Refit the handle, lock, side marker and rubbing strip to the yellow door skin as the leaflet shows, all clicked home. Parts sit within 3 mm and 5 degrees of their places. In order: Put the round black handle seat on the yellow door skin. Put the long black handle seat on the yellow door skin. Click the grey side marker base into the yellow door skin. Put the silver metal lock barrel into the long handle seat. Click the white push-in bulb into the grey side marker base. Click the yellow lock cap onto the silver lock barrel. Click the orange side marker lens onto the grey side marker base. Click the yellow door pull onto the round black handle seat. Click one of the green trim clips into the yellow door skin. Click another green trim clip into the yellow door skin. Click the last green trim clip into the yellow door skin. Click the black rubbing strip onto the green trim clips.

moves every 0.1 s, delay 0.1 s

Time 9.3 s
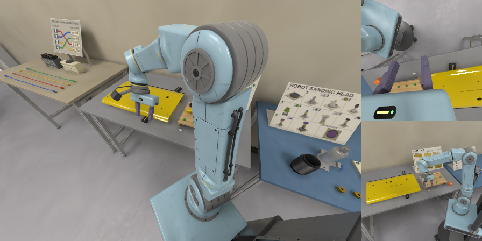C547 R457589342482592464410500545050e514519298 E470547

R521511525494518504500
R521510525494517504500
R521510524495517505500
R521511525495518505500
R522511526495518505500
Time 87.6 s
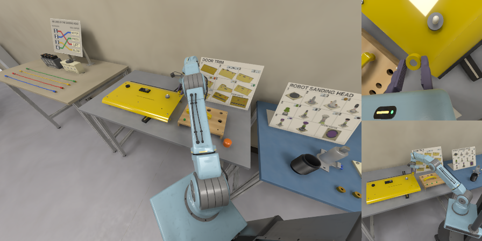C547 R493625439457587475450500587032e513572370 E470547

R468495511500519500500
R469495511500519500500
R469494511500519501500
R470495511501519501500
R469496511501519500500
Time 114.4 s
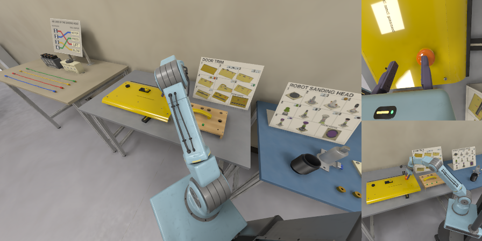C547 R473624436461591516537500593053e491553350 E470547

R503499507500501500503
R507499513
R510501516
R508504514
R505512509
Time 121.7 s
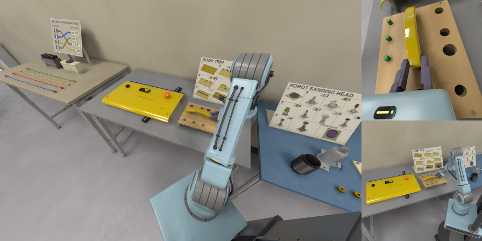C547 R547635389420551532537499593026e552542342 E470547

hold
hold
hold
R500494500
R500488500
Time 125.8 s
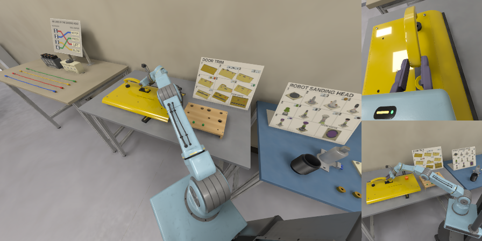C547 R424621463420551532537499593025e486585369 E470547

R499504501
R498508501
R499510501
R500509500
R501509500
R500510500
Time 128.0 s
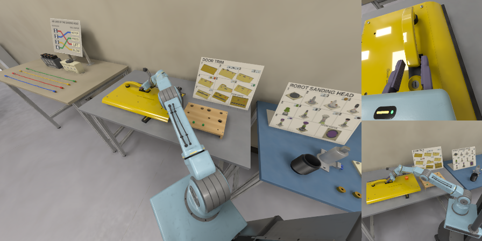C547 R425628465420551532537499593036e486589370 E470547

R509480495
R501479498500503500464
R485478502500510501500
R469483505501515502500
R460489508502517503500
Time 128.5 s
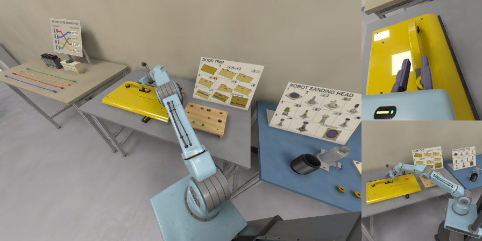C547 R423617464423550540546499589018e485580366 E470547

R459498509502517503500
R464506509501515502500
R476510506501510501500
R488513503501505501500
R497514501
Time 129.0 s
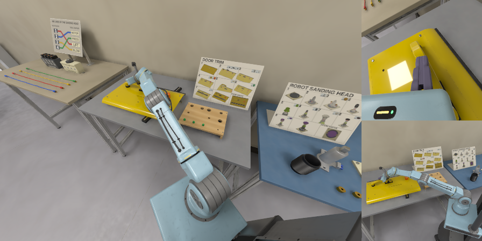C547 R406618468433546558565499576000e472588363 E470547

R499515500
R499515501
R500519501
R500522501
R500522501498501498500
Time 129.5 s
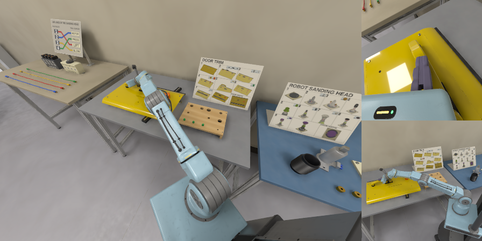C547 R405621468432543560566499575000e471590364 E470547

hold
hold
R499514501
R499506501
R499497501
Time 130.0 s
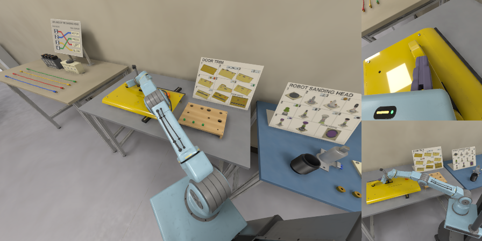C547 R405621468433544560567499575000e471589363 E470547

R501488500499499499534
R512480497500495500500e506485499
R526480494500491500500
R535489493500487500500
R538497491500485500500
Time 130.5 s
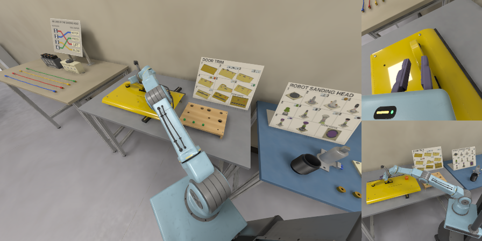C547 R412614466429545554560499580031e474583362 E470547

R538506492500484500500
R532513493500485500500
R519522498499488500500
R504526501499493500500
R496524503
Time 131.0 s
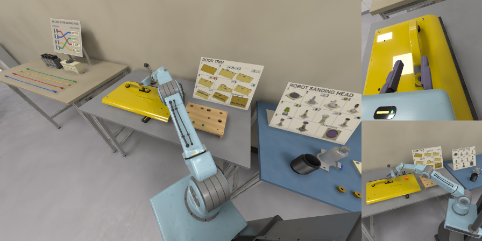C547 R427620463418546534538499592040e487579367 E470547

R493517503500499500500
R493513503
R493512502
R496507499
R498501497
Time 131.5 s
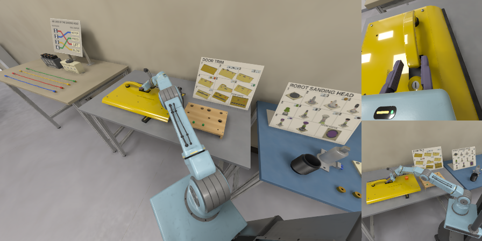C547 R424629465417546533537499593040e487588370 E470547

R499500498
hold
hold
R500500500500500500483
hold
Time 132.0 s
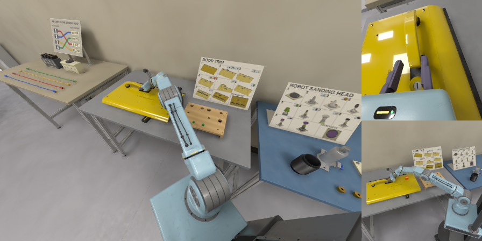C547 R424629464417546533537499593040e486588370 E470547

R500500500
hold
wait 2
R500499501500500500496
R500498501
hold
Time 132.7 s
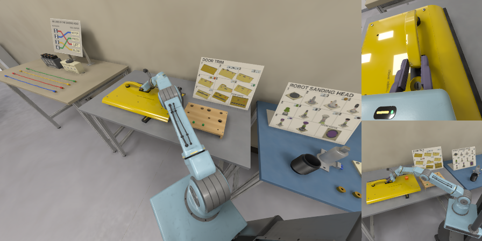C547 R424629464417546533537500593026e486588370 E470547

hold
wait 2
R500498501500500501510
hold
R500499500
hold
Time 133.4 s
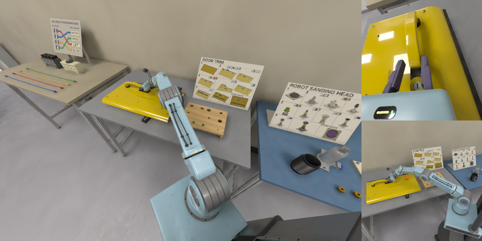C547 R424628464417545533537500593036e486588370 E470547

R501500501
R501500503
R503497502
R506490499
R509484496
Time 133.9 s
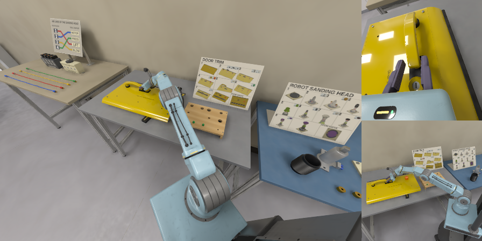C547 R425627465417545533537500593036e487588370 E470547

R511481496
R517483490500499499492
R528487478500497498500
R536490468500494498500
R540495463499493498500e519458482
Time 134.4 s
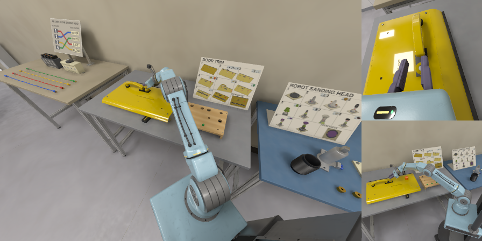C547 R435619457417546531534499594028e491574366 E470547

R540500463499492498500
R540501462499492498500
R541502461499492498500
R540502461499492497500
R541503461499491497500
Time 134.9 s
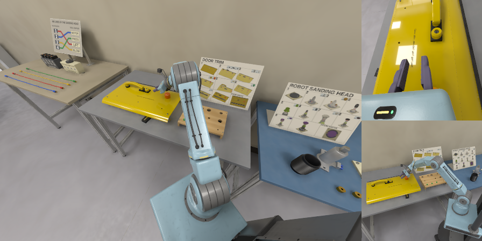C547 R457618437415549519521499598028e503555357 E470547

R541504461499491498500
R542505461499492498500
R541505461499492497500
R540505461500491497500
R541506461500491497500
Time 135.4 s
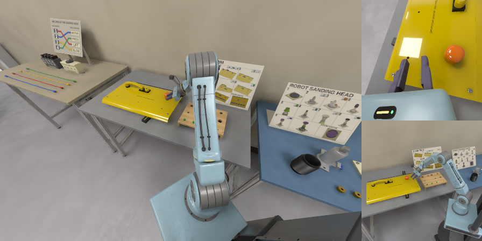C547 R479620416415553506507499600028e515544349 E470547

R541507461499492498500
R541508461499492498500
R540508461500492497500
R537509463500492497500
R531511467500492498500
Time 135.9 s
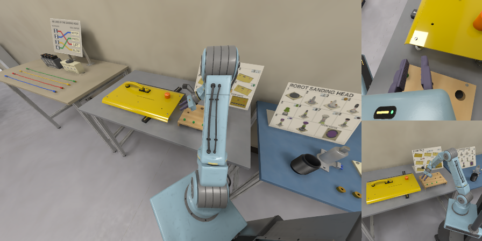C547 R500624395418557495493499600028e527538342 E470547

R522513476499494499500
R512510485499497499500
hold
R501501499500499499500
R500501500
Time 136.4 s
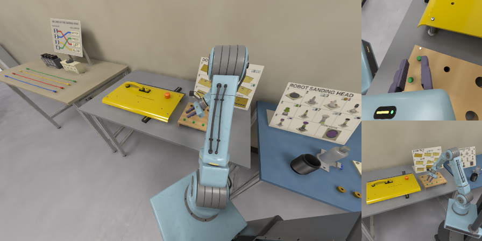C547 R508628386419558489486500599028e532537340 E470547

hold
R498506499
R493515498
R490521498500500501500
R489521498
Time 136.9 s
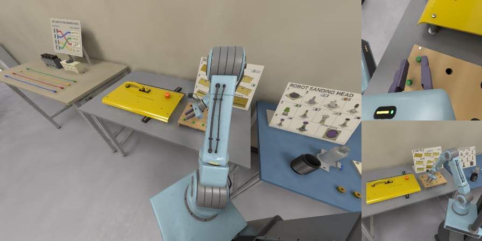C547 R506633385419558488485500599028e531538342 E470547

R493515498
R497507497
R500501497
hold
hold
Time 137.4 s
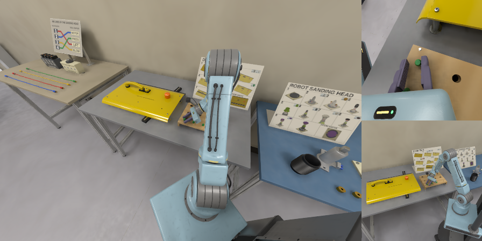C547 R504638384419557488485499599028e531541346 E470547

R500500500500500500478
hold
hold
hold
hold
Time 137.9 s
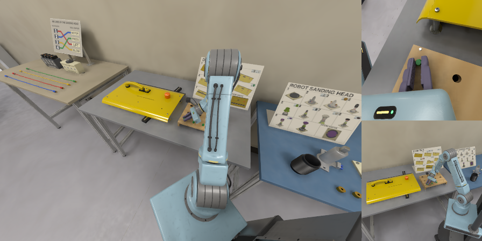C547 R504638384419557488485499599013e531541346 E470547

hold
hold
hold
R500492500
R497484501
R484481507500503500500
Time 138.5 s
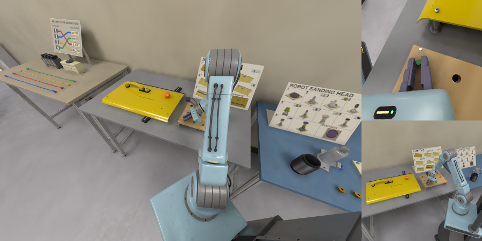C547 R504637384419557488485500599013e530540345 E470547

R470483515500505500500
R459486519500506500500
R454489521500507500500
R452491522500508500500
R452491522500509500500
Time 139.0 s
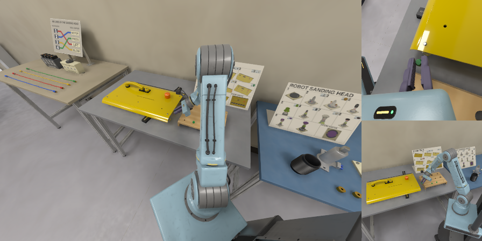C547 R487628391418558495494500600013e521537341 E470547

R452493522500508500500
R451494523500508500500
R452495523501508500500
R452494522501509500500
R452495523500509500500
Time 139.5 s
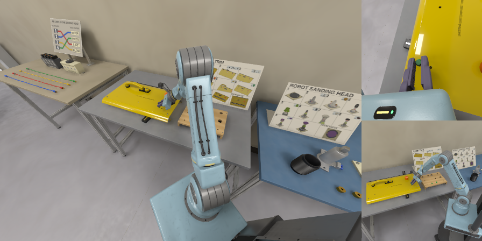C547 R461624404419558507508500600013e507539341 E470547

R452496523500508501500
R452497524500508501500
R453497523501508500500
R452497523501509500500
R451498523500509500500
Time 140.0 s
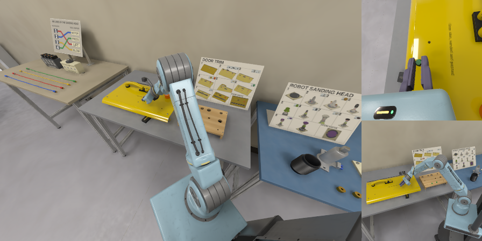C547 R435622416420557519523500597013e493544342 E470547

R453499523500508500500
R452500524501508500500
R452501524501509500500
R452501524500509500500
R452503525500508500500
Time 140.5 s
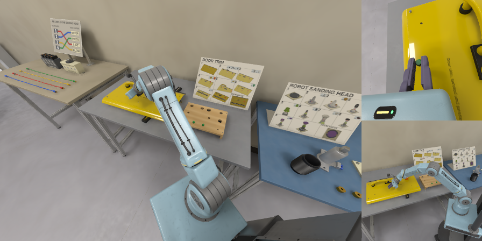C547 R409621428424557530537500593013e476556345 E470547

R454504524501508500500
R457507522501508501500
R461509520501507501500
R471513516501505500500
R480515511501504500500
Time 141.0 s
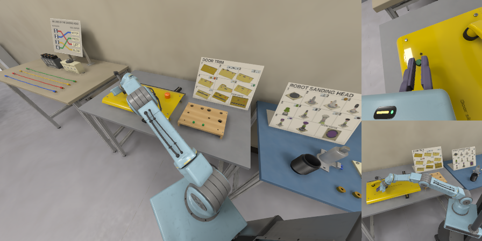C547 R385623440429557541550500587013e460579349 E470547

R491511506
R498505503
hold
hold
hold
hold
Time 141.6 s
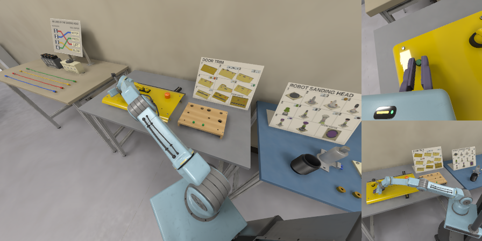C547 R379628443430557543552499585013e457589351 E470547

R499506500500500499500
R499511500
R499511500
R500509500
R500510500
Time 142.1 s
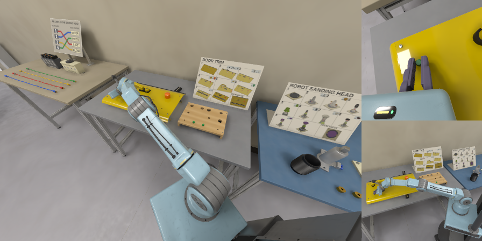C547 R379631443431557544552499585013e456590351 E470547

R500512500
R500513500
R500516500499500499500
R500517500
hold
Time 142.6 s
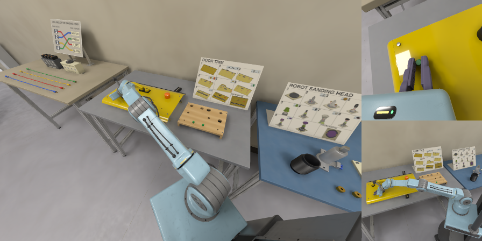C547 R378634443430556544552499585013e456592352 E470547

hold
R500508501
R500501500
R500499500
hold
hold
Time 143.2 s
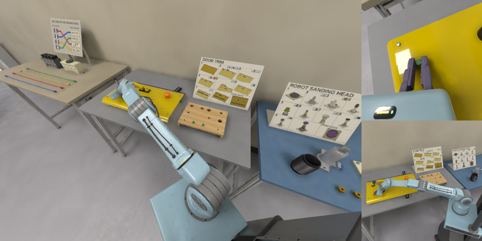C547 R379634442431558543552499585013e456592352 E470547

hold
R500499500500500500510
hold
R500499500
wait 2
R501500501
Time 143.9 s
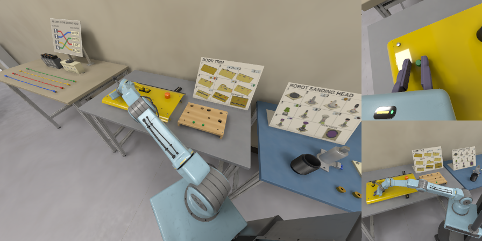C547 R379634443431558543552499585023e456592352 E470547

R502499502
R505493501
R508487497500499500505
R520485490499499499500
R532488484498498497500e510453484
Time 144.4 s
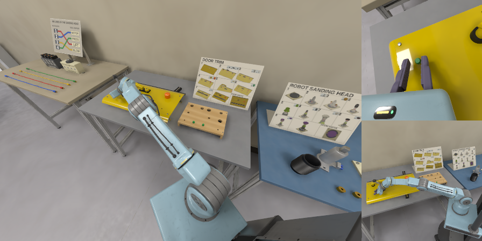C547 R382630442431558543552499586028e457588351 E470547

R541490479498497495500
R545494478497497495500
R549496478496496494500
R549497478496496494500
R549497477497497494500
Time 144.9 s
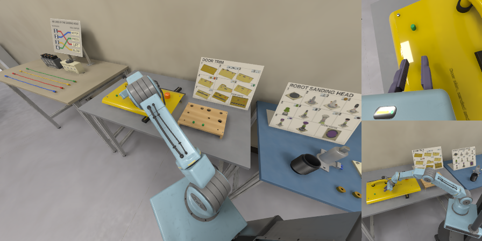C547 R405626431434566536547499588028e467563343 E470547

R551497477497497494500
R550498478497496494500
R549499479497496494500
R550499478497496494500
R551499478496496493500
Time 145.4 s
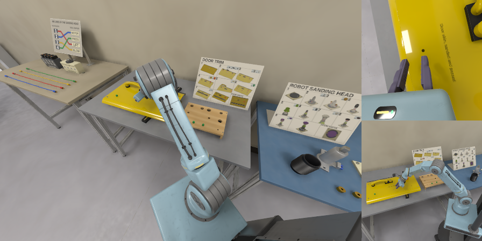C547 R432624419439574529541499591028e480547337 E470547

R550499479497497493500
R551499479497497494500
R551499479497496494500
R551500479497496493500
R551500478497497493500
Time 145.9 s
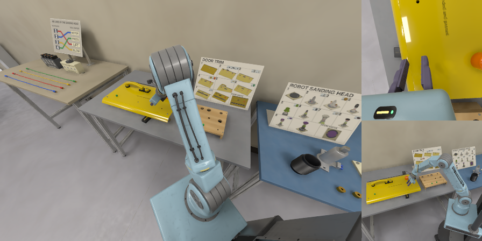C547 R458624407445581521535499594028e493536330 E470547

R551501479498497493500
R552501479498496494500
R550501479497496494500
R551501480497497493500
R551501479498497493500
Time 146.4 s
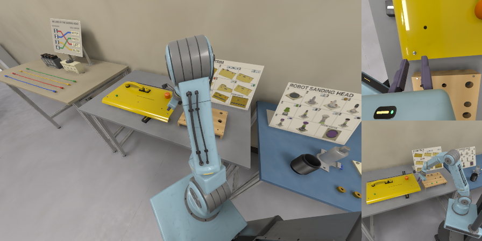C547 R485624395454587514528499596028e504529324 E470547

R552502479498497493500
R551503479498496493500
R550504480498496493500
R547505481498497494500
R537507485498498495500
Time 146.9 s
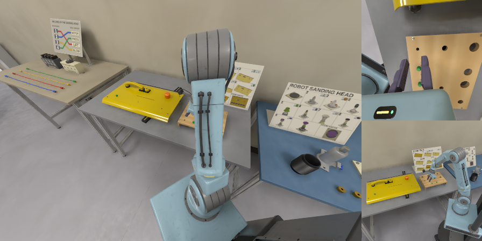C547 R512625384463593509522499598028e513526319 E470547

R527508489499498496500
R515506494
hold
hold
hold
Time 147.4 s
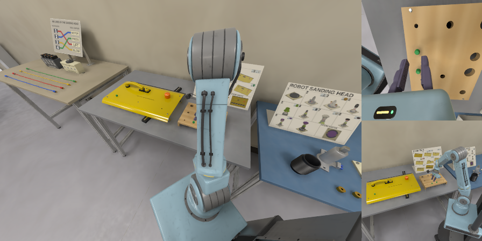C547 R521628380467594507519499598028e516525319 E470547

R499512499500501500500
R497523498499501500500
R496526499
R496521500
R498512499
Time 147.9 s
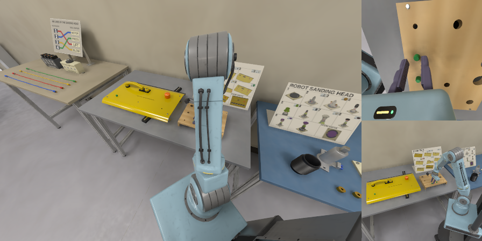C547 R520636379467594506520500598028e515528324 E470547

R499504497
hold
hold
hold
R500500500500500500478
hold
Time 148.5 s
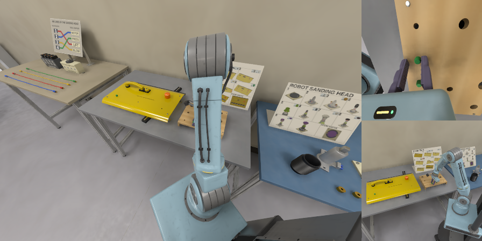C547 R520638378467594507520500598028e515529326 E470547

hold
hold
hold
hold
hold
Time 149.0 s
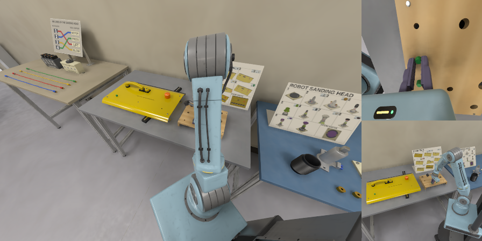C547 R520638378467594506520500598013e515529326 E470547

hold
R500491500
R497483502
R484480508501501500500
R469483515500502500500
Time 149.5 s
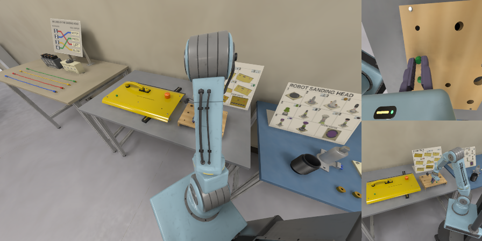C547 R518634379467594507521500598013e515527323 E470547

R459487519500502500500
R454490522500502500500
R451493523500503500500
R451495523500503500500
R451495523500503500500
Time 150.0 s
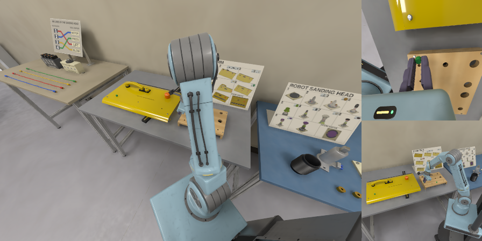C547 R495628390468594508525500597013e505528322 E470547

R452495523
R452496523501502501500
R451497523501503501500
R451498523500503500500
R451498524500502500500
